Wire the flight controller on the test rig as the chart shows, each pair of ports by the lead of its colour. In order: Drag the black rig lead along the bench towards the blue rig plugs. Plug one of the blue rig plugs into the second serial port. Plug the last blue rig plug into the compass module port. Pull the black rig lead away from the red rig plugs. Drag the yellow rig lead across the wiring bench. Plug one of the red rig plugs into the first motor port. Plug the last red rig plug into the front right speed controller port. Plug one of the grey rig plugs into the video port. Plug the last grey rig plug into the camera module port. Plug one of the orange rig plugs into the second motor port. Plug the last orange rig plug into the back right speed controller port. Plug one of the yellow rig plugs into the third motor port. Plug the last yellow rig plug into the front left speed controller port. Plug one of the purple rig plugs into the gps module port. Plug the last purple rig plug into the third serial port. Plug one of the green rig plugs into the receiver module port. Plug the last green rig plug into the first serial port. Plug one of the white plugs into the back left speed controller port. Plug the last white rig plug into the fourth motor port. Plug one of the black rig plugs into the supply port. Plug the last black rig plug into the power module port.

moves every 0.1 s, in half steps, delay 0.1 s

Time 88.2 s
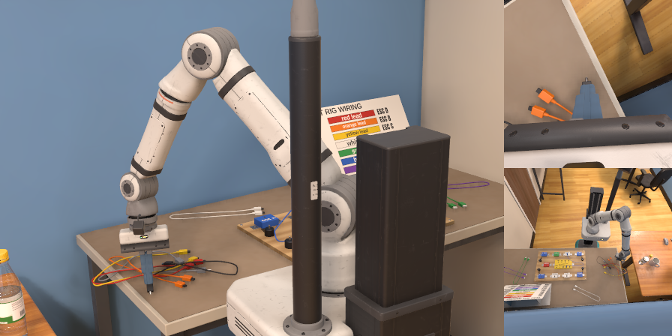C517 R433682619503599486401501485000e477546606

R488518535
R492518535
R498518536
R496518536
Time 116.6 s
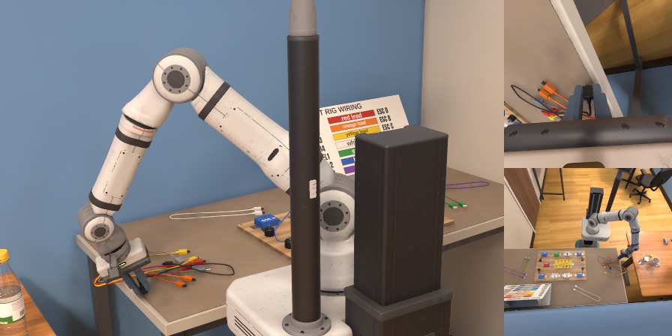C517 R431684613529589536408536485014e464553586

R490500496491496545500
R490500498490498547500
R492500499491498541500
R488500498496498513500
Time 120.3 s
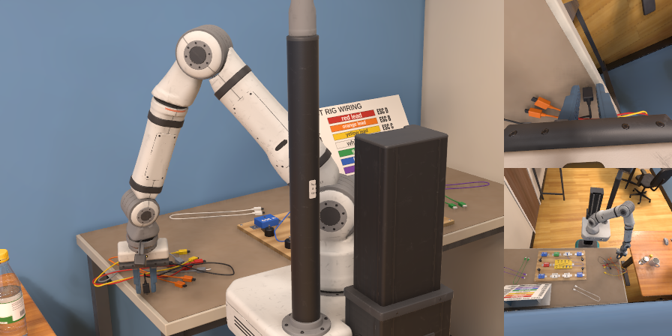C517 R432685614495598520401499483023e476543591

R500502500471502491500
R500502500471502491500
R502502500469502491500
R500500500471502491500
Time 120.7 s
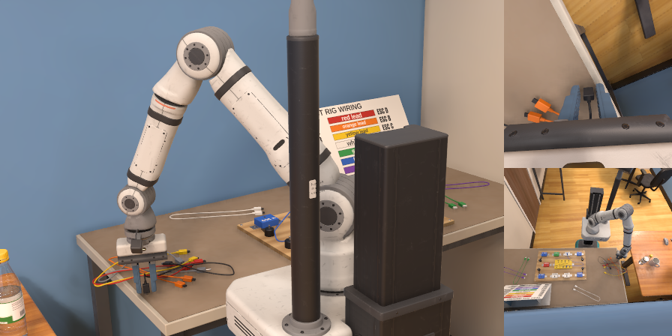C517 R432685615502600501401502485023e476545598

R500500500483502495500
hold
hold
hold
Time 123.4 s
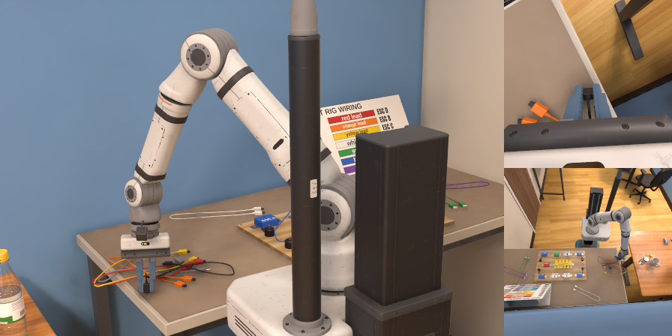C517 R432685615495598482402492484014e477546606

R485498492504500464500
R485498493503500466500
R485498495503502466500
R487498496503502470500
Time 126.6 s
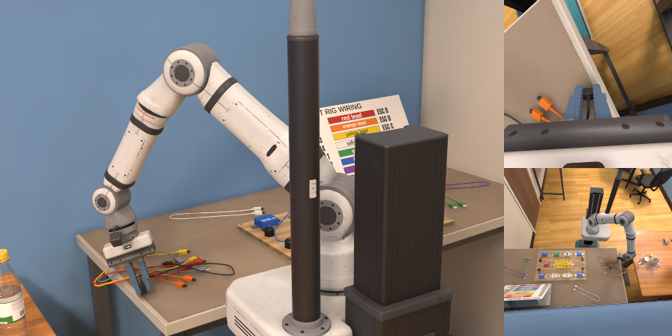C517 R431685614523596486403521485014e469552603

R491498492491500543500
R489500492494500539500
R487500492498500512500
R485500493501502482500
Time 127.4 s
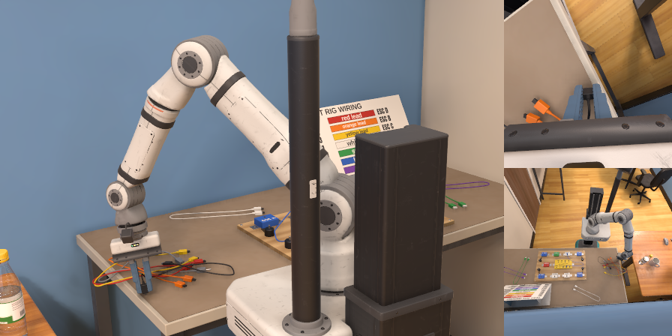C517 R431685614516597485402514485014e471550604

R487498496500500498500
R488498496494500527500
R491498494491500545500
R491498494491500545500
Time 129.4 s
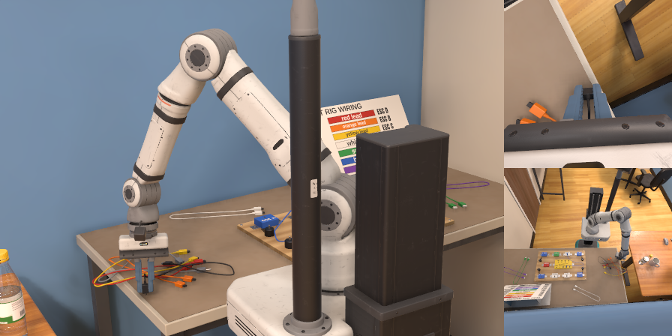C517 R432685614496598482402493484014e476546605

R483498495501502484500
hold
hold
hold
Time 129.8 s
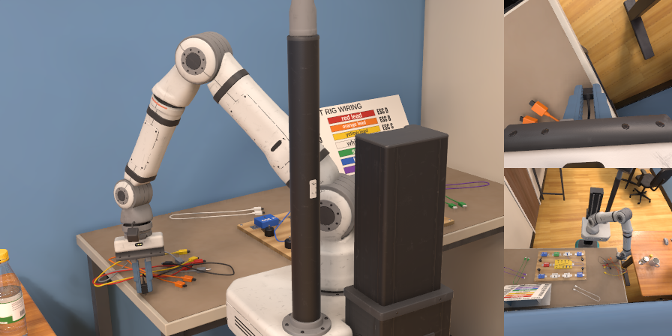C517 R431685614505598483401503485014e474548604

R485498493497500508500
hold
R483500493499502494500
R481500495504502478500
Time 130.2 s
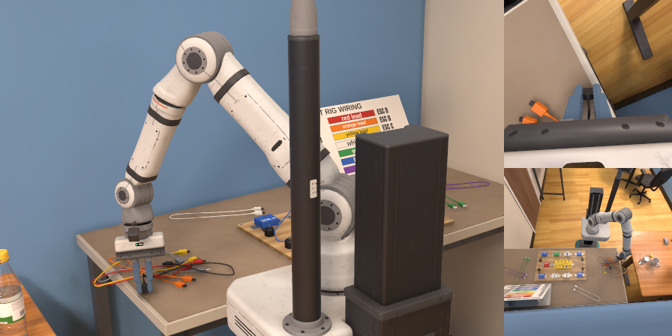C517 R431685614505598483401502485014e474548604

R481500495505502468500
R481500495504502472500
R483498495500502500500
R485498495496500528500
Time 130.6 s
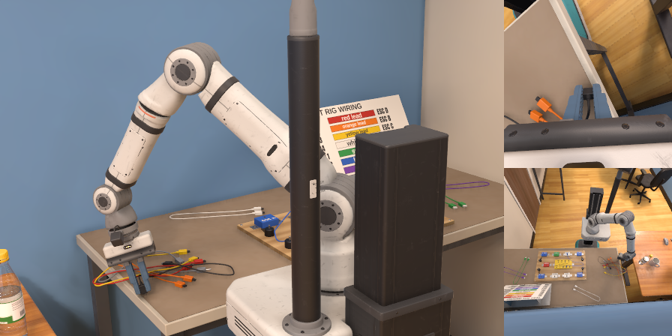C517 R431685614527595486404525486014e467554603

R487498494491500545500
R487498494490500547500
R487498492490500547500
R485500492492500539500
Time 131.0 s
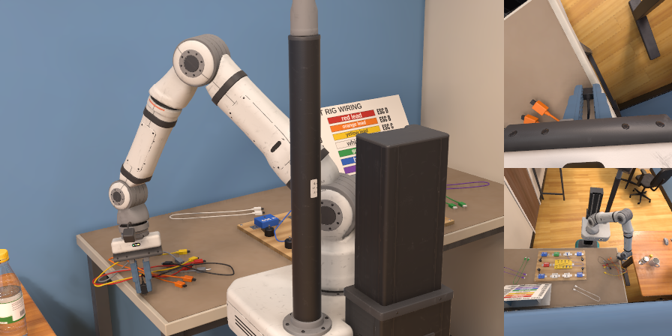C517 R431685614506598483401504485014e474548604

R483500493498502512500
R481500493503502484500
R479500493503502468500
R479500494503502468500
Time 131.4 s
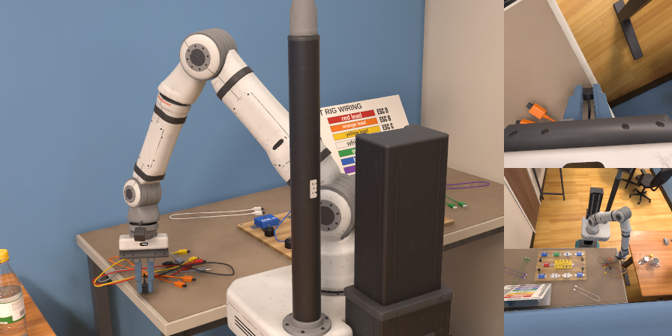C517 R431685614501599483401498485014e475547605

R479500494503502468500
R480500497504502474500
R483498495500500500500
R485498495495500530500
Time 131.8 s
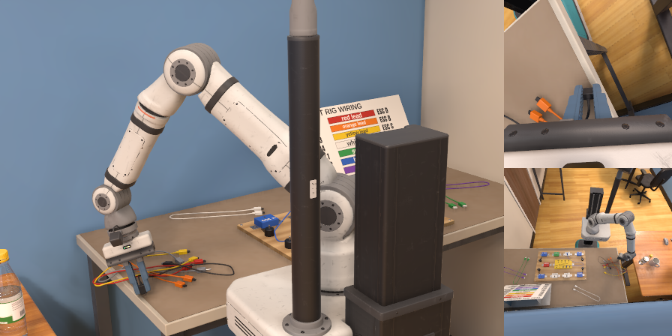C517 R430685614527595486404525486014e467554603

R487498496493500545500
R487498494490500547500
R485500492491500545500
R485500492492500539500
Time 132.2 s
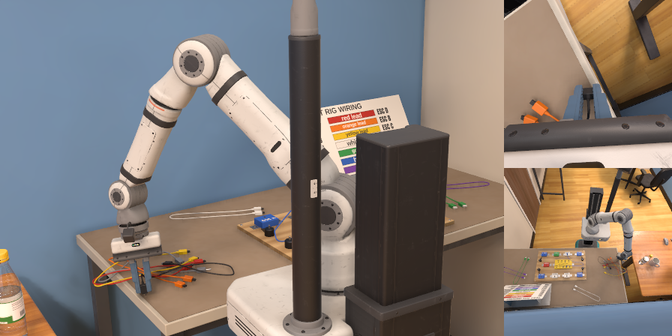C517 R431685614506598483401504485014e473548604

R483500493498502514500
R479500493503502484500
R479500493503502468500
R479500494503502468500
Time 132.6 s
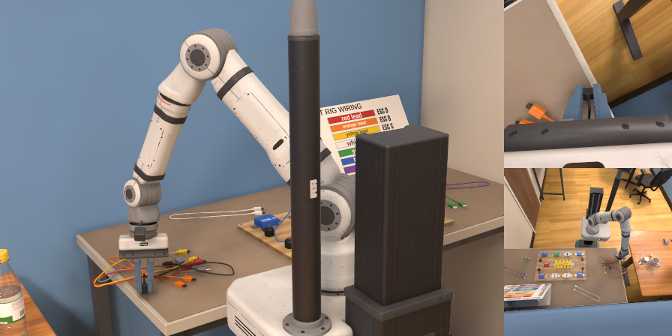C517 R431685614501599483401498485014e475547605

R478500496503502470500
R478500496504502474500
R482498497500500500500
R485498495495500530500
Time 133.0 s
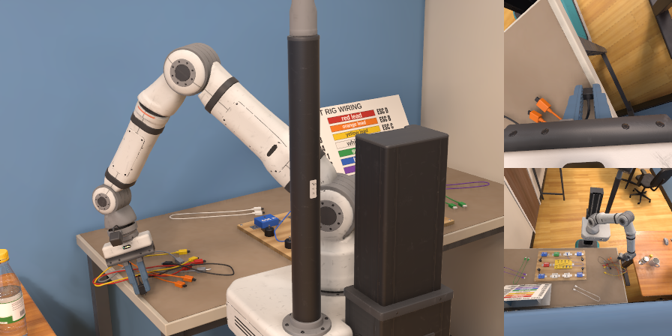C517 R430685614527595486404525486014e467554603

R487498496493500545500
R485498493493500545500
R485500493493500545500
R485500493491500541500
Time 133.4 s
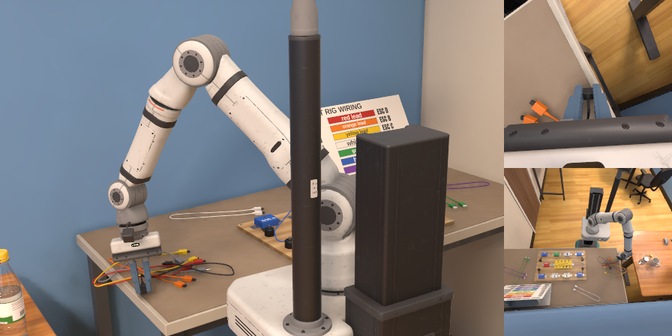C517 R431685614507598483401504485014e473548604

R483500493495502515500
R479500493503502484500
R477500494505502468500
R479500494503502468500
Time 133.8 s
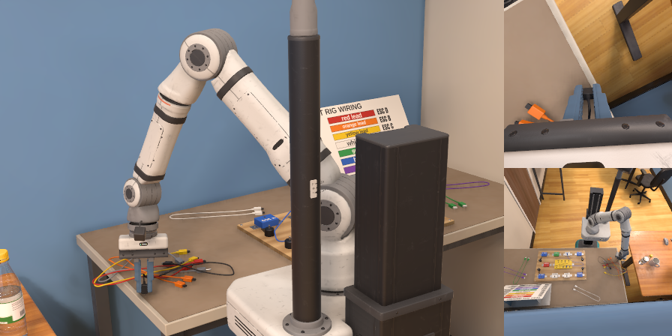C517 R431685614500598483401498485014e475547605

R478500496503502468500
R478500496504502474500
R480498497500500500500
R485498495495500530500
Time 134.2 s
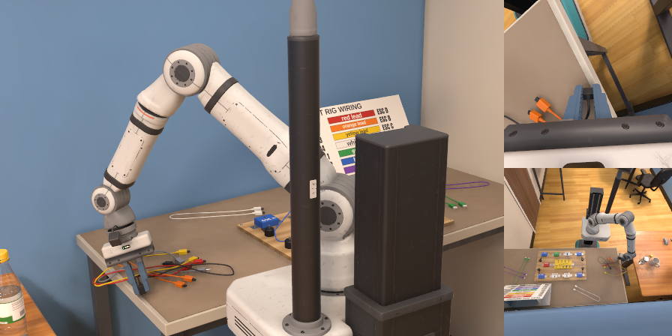C517 R430685614528595486404526486014e467554603

R485498495493500545500
R485498493492500547500
R485500493492500547500
R483500493493500541500
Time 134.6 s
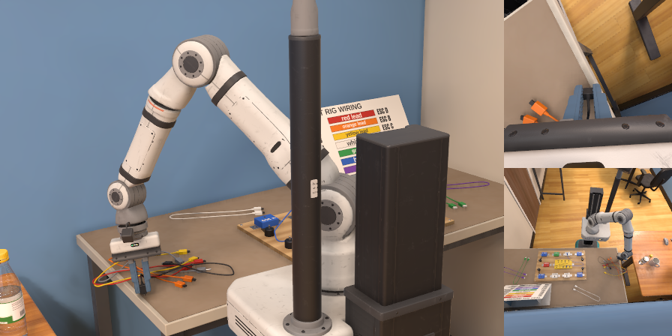C517 R431685614507598483401504485014e473549604

R481500493498502514500
R479500493501502484500
R477500494503502470500
R477500494503502468500
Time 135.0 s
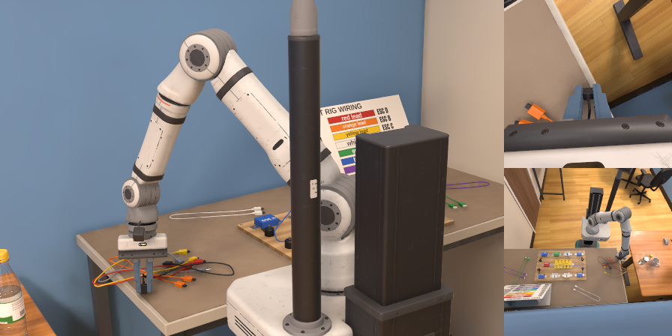C517 R431685614501599483401498485014e475547604

R478500496505502468500
R478500496504502474500
R480498497500500502500
R485498495495500530500
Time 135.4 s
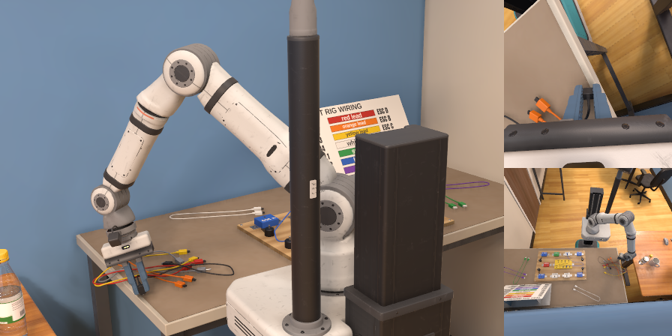C517 R430685614528595486404526486014e467554603

R485498495493500545500
R485498493492500547500
R485500493490500547500
R483500493493500541500
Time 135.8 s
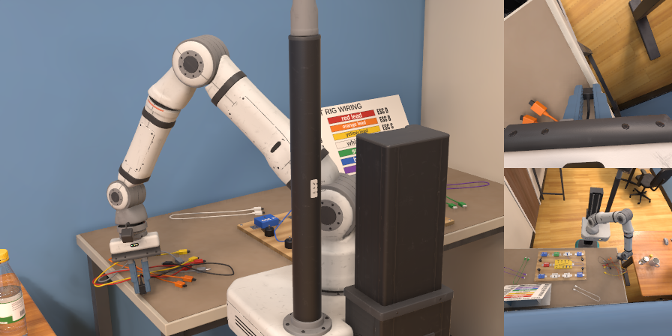C517 R430685614507598483401504485014e473549604

R481500493498502514500
R479500493503502484500
R477500494503502468500
R477500494503502468500
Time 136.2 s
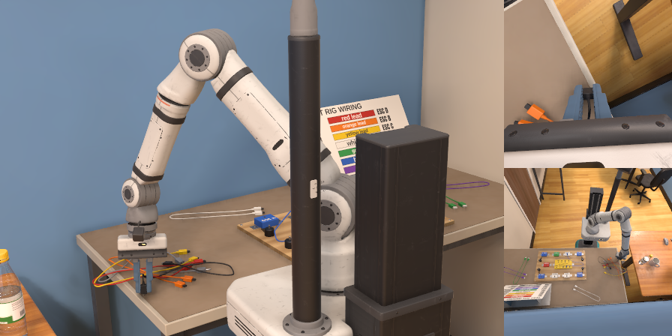C517 R430685614501599483401498485014e475547604

R476500496505502470500
R478500496504502474500
R480500497500500500500
R482498497495500530500
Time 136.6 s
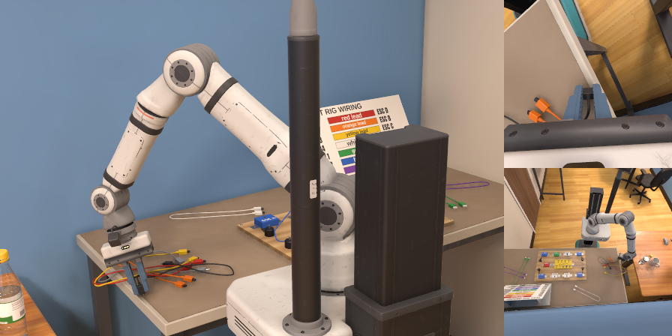C517 R430685613528595486404526486014e467554603

R485498495492500547500
R485498493492500547500
R483500493490500547500
R483500493491500541500
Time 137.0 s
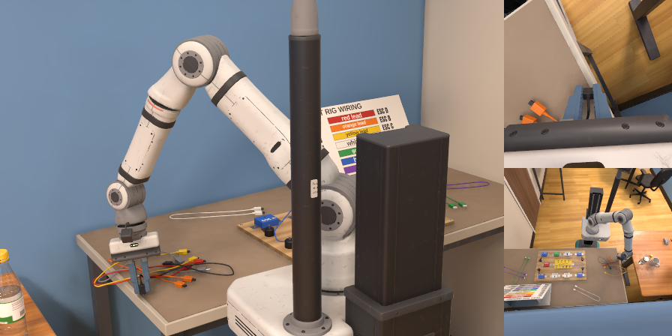C517 R430685614507598483401504485014e473549604

R481500493497502516500
R479500494502502488500
R479500494502502486500
hold
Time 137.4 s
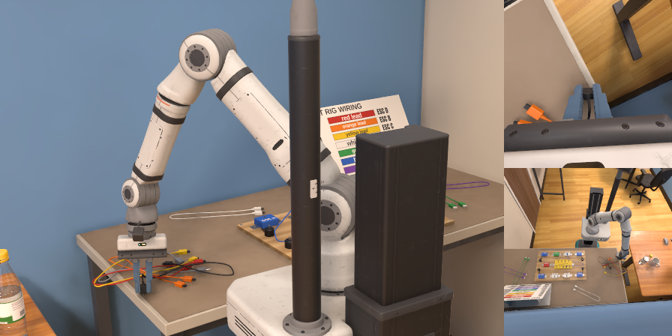C517 R430685614500598483401497485014e475547604

hold
hold
hold
R483500495497502506500
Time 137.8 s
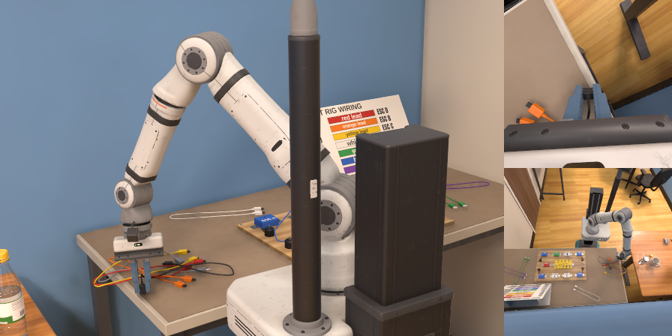C517 R430685614503598483401501485014e474548604

R481500495499502492500
R480500497504502476500
R478500496505502468500
R480500499504502472500
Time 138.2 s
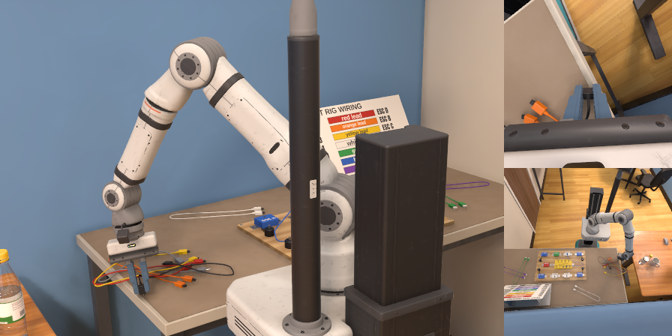C517 R430685613518597485402515486014e471550603

R482500497500502500500
R484498497497500530500
R487498496493500545500
R487500496492500547500
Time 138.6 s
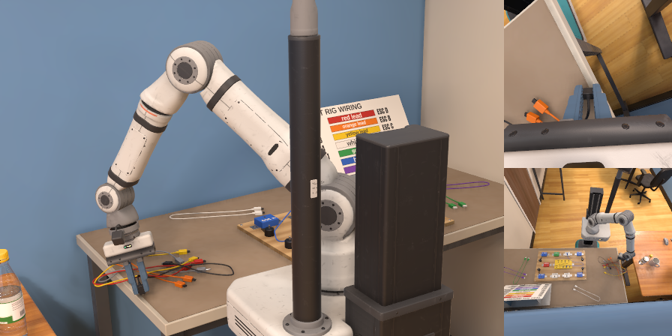C517 R430685613516597485402514485014e469552603

R485500493491500545500
R485500493493500541500
R483500495498502514500
R479500494503502484500
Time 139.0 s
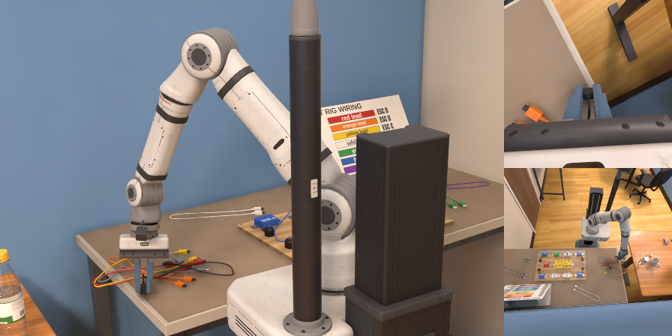C517 R430685614491598481402488485014e476546605

R479500494505502468500
R478500496505502468500
R478500496505502468500
R480500499504502474500
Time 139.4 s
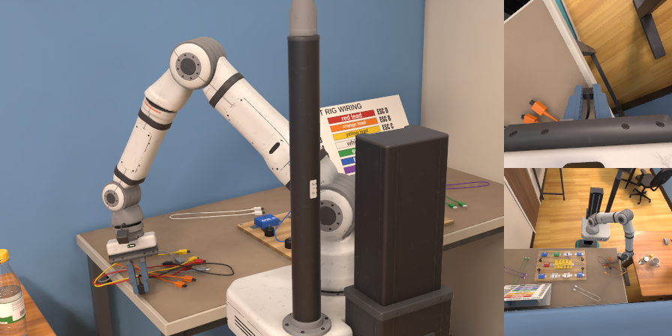C517 R430685613518597485402515486014e471550603

R482500497500500500500
R484500497495500530500
R487500496493500545500
R487500496492500547500
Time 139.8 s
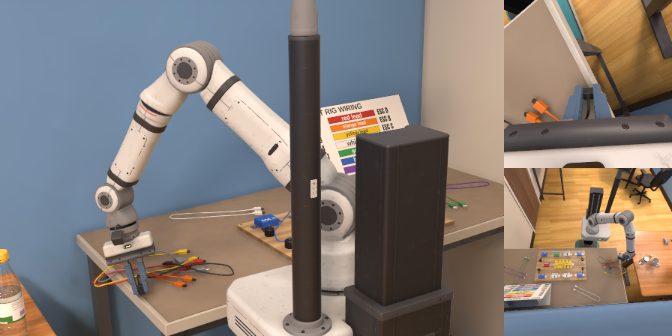C517 R430685613517597484402514486014e469552603

R485500493491500545500
R485500493493500541500
R483500495498502514500
R479500494503502484500
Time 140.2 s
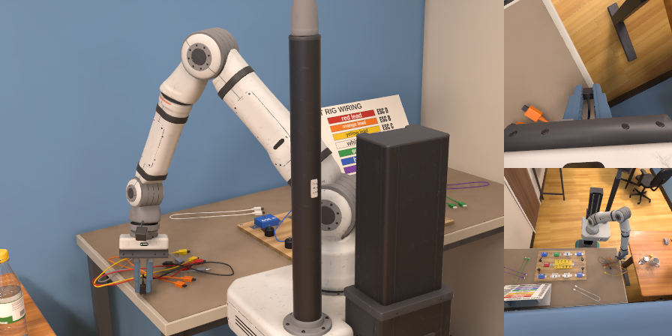C517 R430685614491598481402488485014e476546605

R479500494503502468500
R478500496505502468500
R478500496505502468500
R478500498504502472500
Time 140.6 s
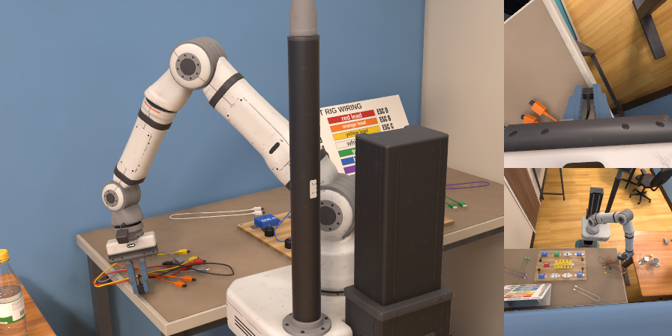C517 R429685613518597485402515486014e471550603

R482500497500500500500
R484500497495500530500
R487500496492500547500
R487500496492500547500
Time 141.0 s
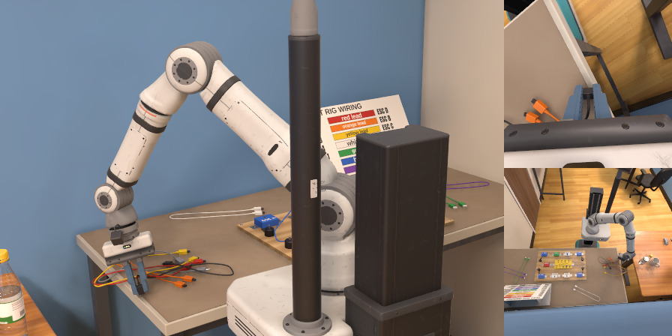C517 R429685613517597484402515486014e469552603

R485500493493500545500
R485500493493500541500
R483500495498502514500
R479500494503502484500
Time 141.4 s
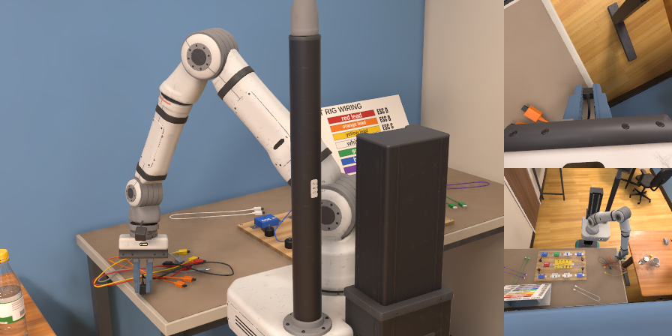C517 R430685614491598481402488485014e476546605

R479500494505502468500
R478500496503502468500
R478500496503502468500
R478500498504502474500
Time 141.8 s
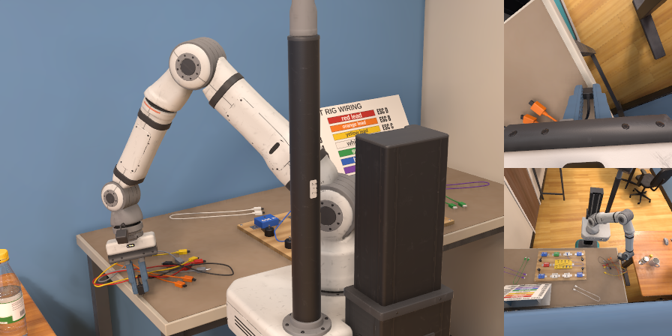C517 R429685613518597484402516486014e471551603

R482500497502500500500
R484500497497500530500
R487500496493500545500
R487500496490500547500
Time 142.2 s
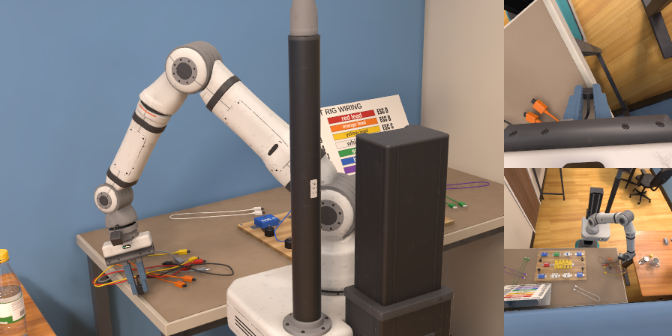C517 R429685613517597485402514486014e469552603

R485500493490500547500
R485500493493500541500
R483500495500502514500
R481500495502502486500
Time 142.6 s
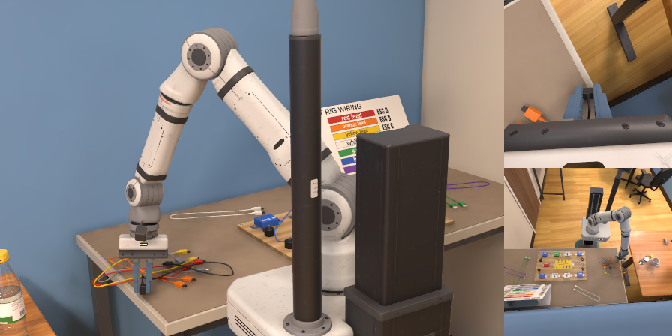C517 R430685614491598481402488485014e476546605

R480500497502502486500
R480500497498500500500
hold
hold
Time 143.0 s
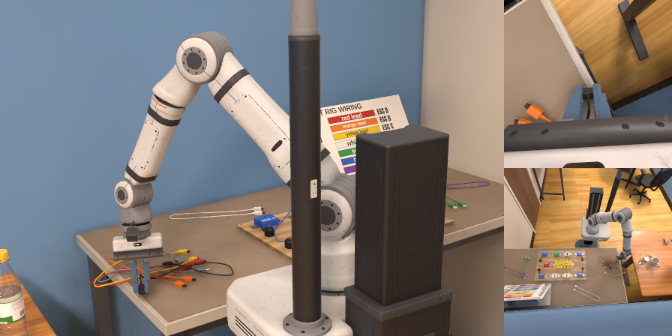C517 R430685613502598482401500485014e474548604

R482500497501500506500
R482500497501500504500
R482500497504500490500
R480500497504502476500
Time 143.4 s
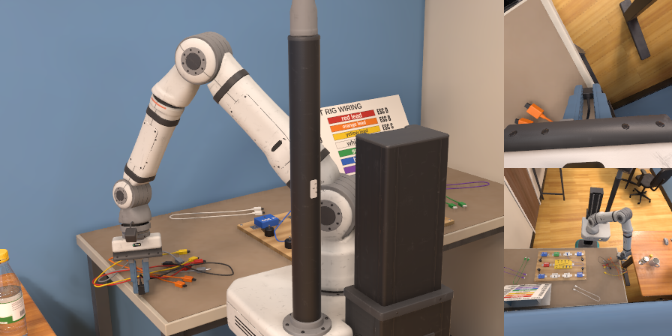C517 R429685613504598483401502485014e474548604

R480500499505502468500
R480500499504502472500
R482500499502500500500
R486500500497500528500
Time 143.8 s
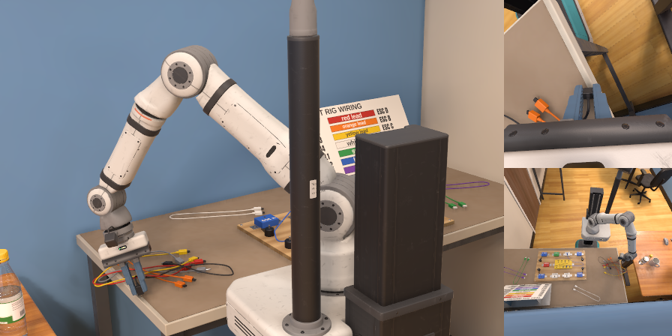C517 R429685613528595486405526486014e467554602

R488500498493500545500
R487500496492500547500
R487500496493500545500
R485500495494500539500
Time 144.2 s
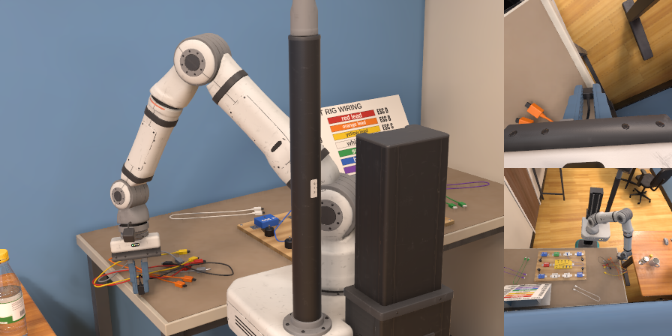C517 R429685613502598483401499485014e473549604

R483500495498502514500
R481500495503502484500
R478500496505502468500
R478500496505500468500
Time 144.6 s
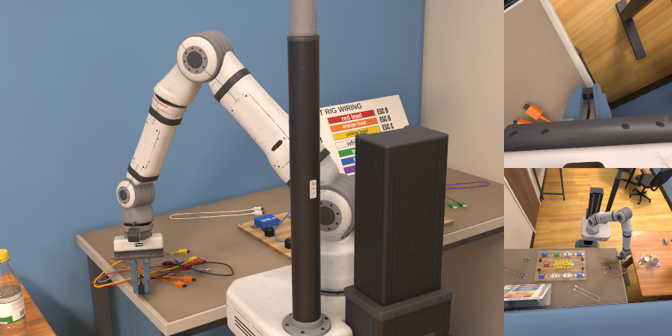C517 R429685613504599483401501486014e475547604

R480500499505502468500
R480500499504502474500
R482500499500500500500
R492502499498500526500
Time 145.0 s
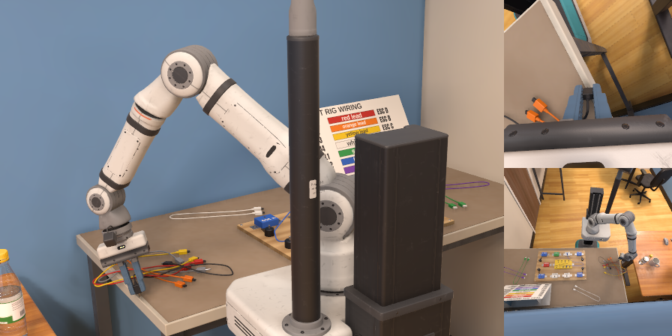C517 R427685613525596486404523486014e467554602

R506500499494500538500
R504502499493500541500
R502502498493500541500
R502500498495498534500
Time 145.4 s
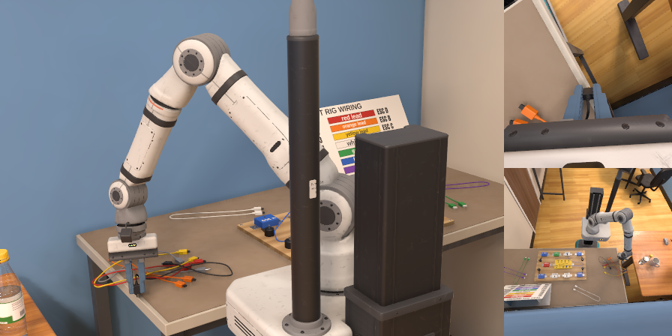C517 R427685613499598483401497486014e473548604

R500500500499498506500
R498500502503500482500
R496500501503500480500
R500500500502500490500
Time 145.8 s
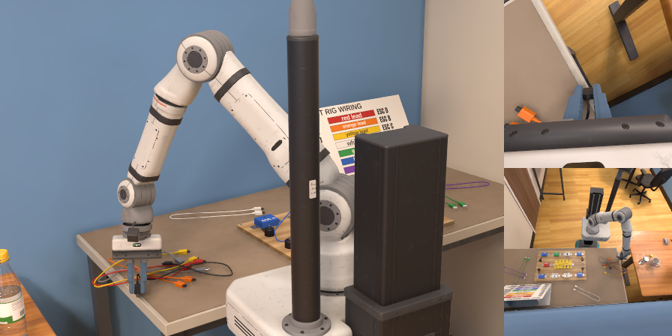C517 R427685613497598482401495485014e475547604

R502500500
hold
R500498500
R500490500501500496500
R504480501499498492500
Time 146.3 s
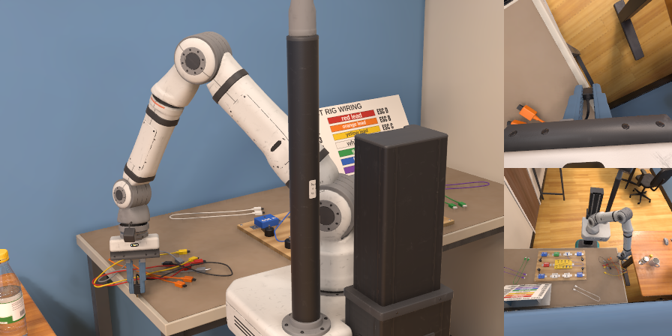C517 R427685613500598483401497485014e474548604

R517478507484490489500
R535484512463480490500
R544498517453474488500
R542508517456474487500
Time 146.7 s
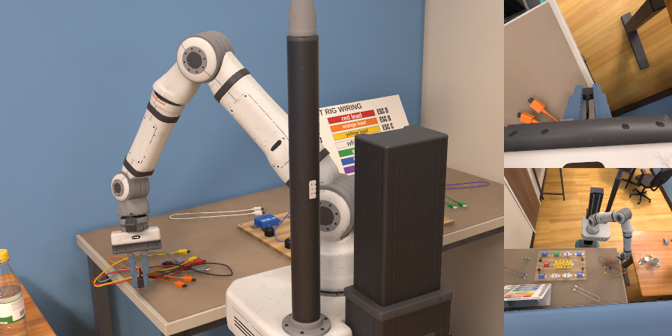C517 R431681614507596471402501478014e475548607

R525514510460478485500
R509514506466484486500
R500510502479492493500
R500506500492496497500
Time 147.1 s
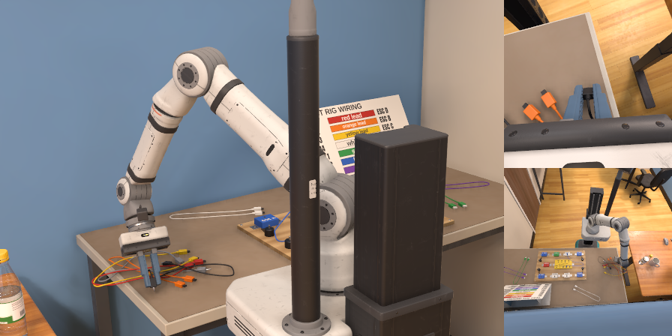C517 R436683616522582447407501463014e470559619

hold
hold
hold
hold
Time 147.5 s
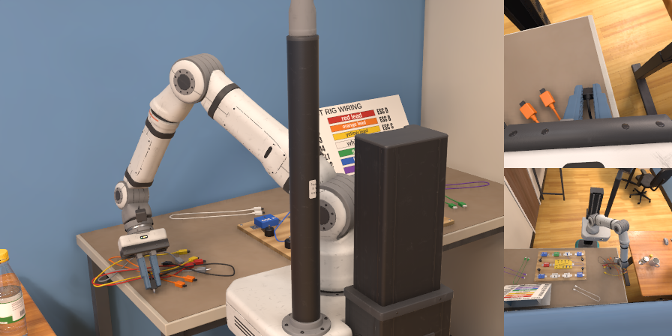C517 R436684616524580445408501461014e469561620

R500500500500502500513
hold
R500500500500500500500
hold
hold
